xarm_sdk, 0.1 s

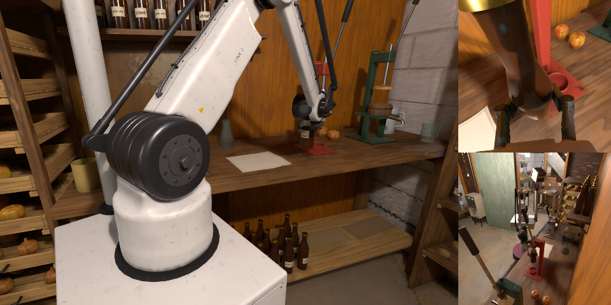R 846 278 125, 56 59 -58, 72 -69 0, 57. Base. Camera -93 -370 378, 56 77 -32, 80 -59 -2
arm.set_servo_cartesian([846.1, 278.1, 125.0, -179.8, -54.6, 46.0])
arm.set_gripper_position(383)
base.move(0.0, 0.0, 0.0)

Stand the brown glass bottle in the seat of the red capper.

arm.set_servo_cartesian([849.5, 278.1, 126.8, -179.9, -54.6, 46.0])
arm.set_gripper_position(318)
base.move(-0.2, 0.2, 0.0)
